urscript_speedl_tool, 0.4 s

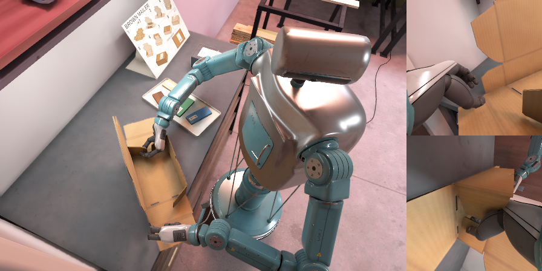R -201 924 523, -79 55 -27, 41 14 -90, 0, tips 16 37 123, 21 50 125, 7 47 124. L -101 907 219, -49 80 34, 86 38 35, 35, tips 15 -22 124, 21 -72 125, 4 -72 125. Base. Camera 957, 4 83 55, 100 -5 0

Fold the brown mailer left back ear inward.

speedl(in_tool([0.000, 0.000, 0.000, 0.00, 0.00, 0.00]), a=5) # right
rq_move(255) # right
set_thumb([0.000, 0.000, 0.000]) # right
set_index([0.000, 0.000, 0.000]) # right
set_middle([0.000, 0.000, 0.000]) # right
speedl(in_tool([0.084, -0.030, 0.068, -0.05, 0.01, 0.05]), a=5) # left
rq_move(105) # left
set_thumb([-0.002, 0.033, 0.000]) # left
set_index([-0.002, -0.032, 0.000]) # left
set_middle([0.000, -0.032, 0.000]) # left
set_base([0.000, 0.000, 0.000])
